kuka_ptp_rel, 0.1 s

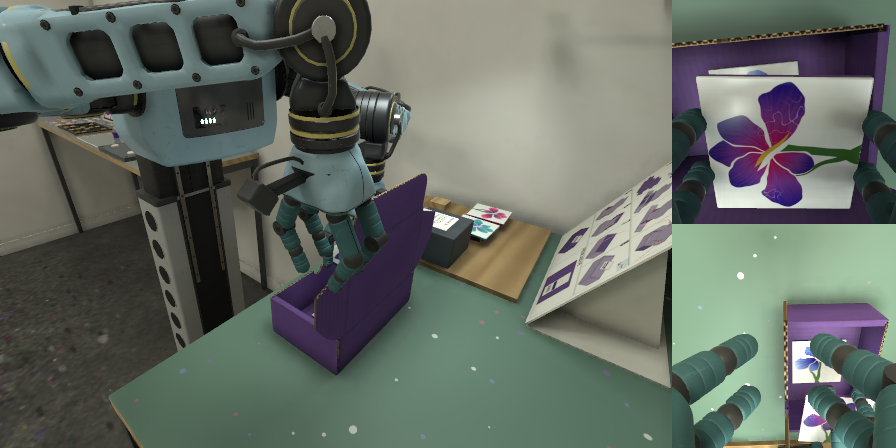R joints 96 38 -86 80 98 -95 -136, 541 -180 214, -2 10 -99, -100 1 3, 30, tips 19 -23 131, 19 23 131, -19 23 131, -19 -23 131. L joints 72 10 -73 84 71 -102 -27, 468 -12 118, -1 1 -100, 11 99 1, 90, tips 19 53 132, 19 -53 132, -19 -53 132, -19 53 132. Torso joints 698. Base. Camera 733 -418 416, -55 70 -45, 78 62 3

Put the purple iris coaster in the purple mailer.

R: GRIP(29.7)
L: PTP_REL {A1 -0.29, A2 -0.79, A3 -0.35, A4 -1.16, A5 -0.48, A6 0.58, A7 -0.10}
L: GRIP(74.7)
